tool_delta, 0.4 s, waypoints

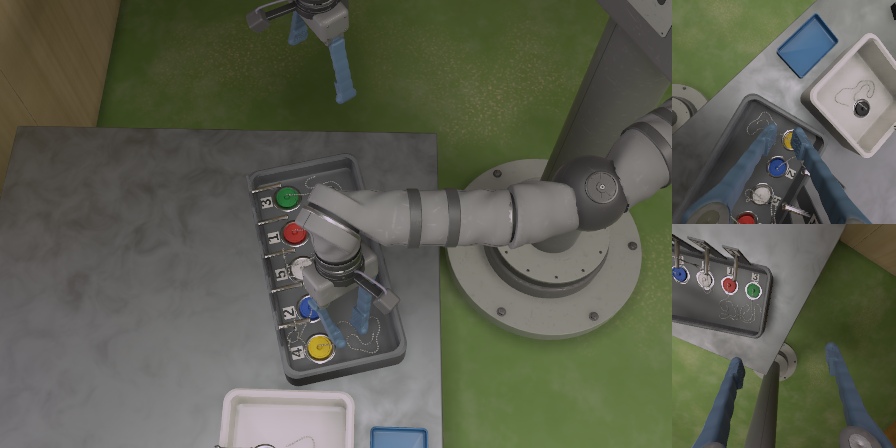R -51 1042 779, 0 100 0, -56 0 83, 124. L -13 1160 376, 6 96 -29, -83 -11 -55, 23. Camera 1278, -2 90 43, 100 3 0

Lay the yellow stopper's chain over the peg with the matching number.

L498489521502512531500
